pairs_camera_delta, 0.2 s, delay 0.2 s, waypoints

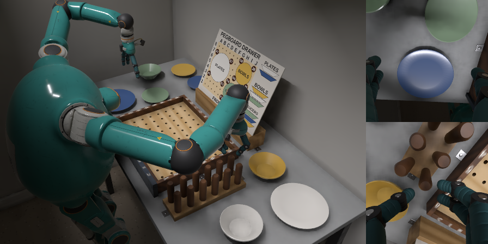R 173 101 1204, 0 79 62, -92 -24 31, 32, tips 0 -27 145, 12 23 146, -12 23 146. L -249 -258 1629, 2 78 62, 50 53 -68, 126, tips 0 75 145, 12 -74 147, -12 -74 147. Base. Camera 974, -2 -78 -62

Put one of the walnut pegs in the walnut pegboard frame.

R: position x=+0 y=+0 z=+0 rotation rx=-0.2 ry=+0.3 rz=-0.3 grip=+1 thumb thumb_x=+0 thumb_y=+1 thumb_z=+0 index index_x=+0 index_y=+1 index_z=+0 middle middle_x=+0 middle_y=+1 middle_z=+0 | L: position x=+0 y=+1 z=+0 | base forward=+0 left=+0 turn_left=+0.0
